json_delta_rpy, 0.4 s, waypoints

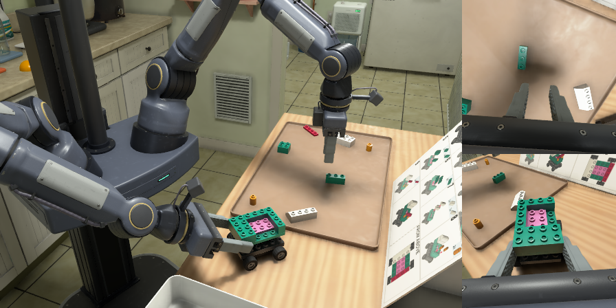R 512 -12 57, 34 80 -49, 92 -39 0, 63. L 515 302 109, 0 0 -100, 58 -81 0, 30. Base. Camera 936 -464 609, -60 62 -51, 72 69 -1

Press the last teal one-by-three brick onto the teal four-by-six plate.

{"right": {"position": {"x": -0.3, "y": -0.9, "z": -2.4}, "rotation": {"roll": -0.9, "pitch": 0.5, "yaw": 0.4}, "grip": 0.48}, "left": {"position": {"x": 1.0, "y": 46.4, "z": -52.7}, "rotation": {"roll": 0.3, "pitch": -0.1, "yaw": -3.7}}, "base": {"forward": -0.1, "left": -0.1, "turn_left": 0.0}}
